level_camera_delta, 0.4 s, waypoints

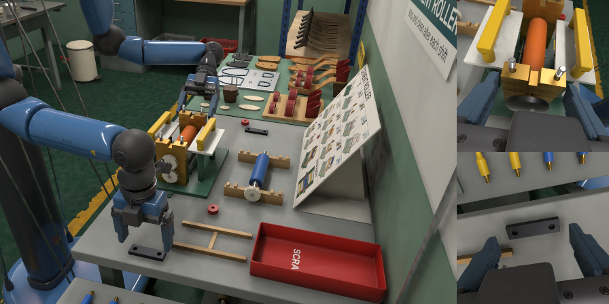R -157 580 559, 0 100 0, -97 0 24, 92. L -85 498 992, -20 56 -81, -97 0 24, 87. Base. Camera 1467, 2 54 84, 100 -3 0

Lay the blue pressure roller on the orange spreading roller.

R500500500 L510468508504499498460 B500500500
